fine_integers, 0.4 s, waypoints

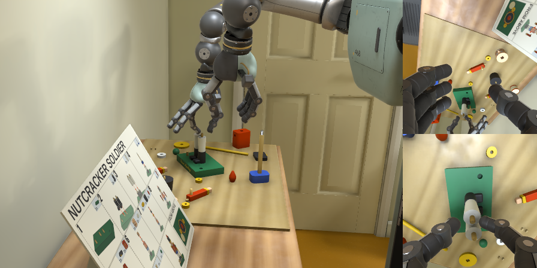R 538 -182 144, 3 -1 -100, 94 35 3, 22, tips 0 -21 145, 23 102 129, 0 19 146, -23 103 129. L 516 179 302, 3 -24 -97, 100 9 1, 45, tips 0 33 145, 23 -30 146, 0 -30 146, -23 -30 146. Base. Camera 668 1179 590, -8 -94 -32, -100 8 2
53850,-18221,14377,17705,25584,197,2224,0,-2085,14495,2303,10174,12924,0,1909,14635,-2303,10276,12892,51633,17929,30216,19923,21673,-2376,4528,0,3270,14467,2303,-3029,14629,0,-3029,14629,-2303,-3029,14629,0,0,0

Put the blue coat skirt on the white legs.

48727,-15150,16833,12163,28722,192,3187,0,-2522,14493,2303,10203,12992,0,2346,14633,-2303,10264,12914,51598,17897,30196,19952,21678,-2384,4504,0,3206,14447,2303,-3030,14590,0,-3030,14590,-2303,-3030,14590,-33,-69,-3
